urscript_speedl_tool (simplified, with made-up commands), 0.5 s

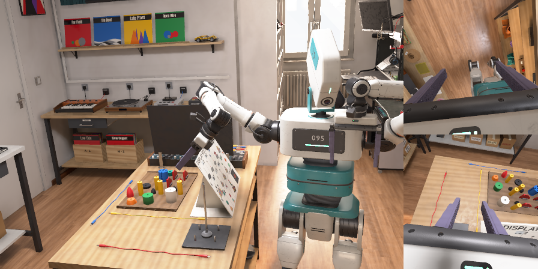R -122 594 1474, -64 75 15, 23 1 97, 55. L 487 538 1255, 0 100 0, -92 0 39, 128. Base. Camera 890, -2 31 95, 100 7 0

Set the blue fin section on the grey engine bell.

right: speedl(in_tool([0.119, 0.188, 0.104, -0.26, 0.01, 0.28]), a=5)
right: rq_move(145)
left: speedl(in_tool([0.000, 0.000, 0.000, 0.00, 0.00, 0.00]), a=5)
left: rq_move(0)
set_base([0.000, 0.000, 0.000])
